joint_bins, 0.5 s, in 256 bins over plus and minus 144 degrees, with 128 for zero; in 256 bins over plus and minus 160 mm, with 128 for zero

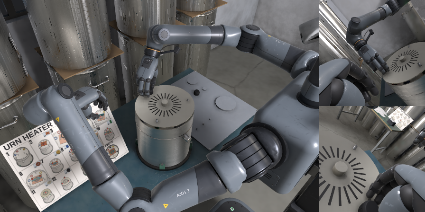R joints 87 26 -64 70 115 -74 -53, 570 113 286, 1 0 -100, -36 93 0, 35, tips 16 20 123, 26 72 124, 6 72 124, -13 41 63. L joints 25 62 17 92 115 -99 -48, 523 366 373, 10 -33 -94, -26 90 -34, 20, tips 17 -29 123, 25 -65 125, 6 -65 124, -14 -66 121. Torso joints 630. Base. Camera -51 624 991, 52 -48 -70, -67 -74 0

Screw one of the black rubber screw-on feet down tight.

133 113 133 102 128 108 99 41 129 135 126 128 126 127 128 125 127 128 128 127 128 128 128 128 128 128 128 53 128 128 128 128 128 128 128 128 128 128 128 128 128 128 128 128
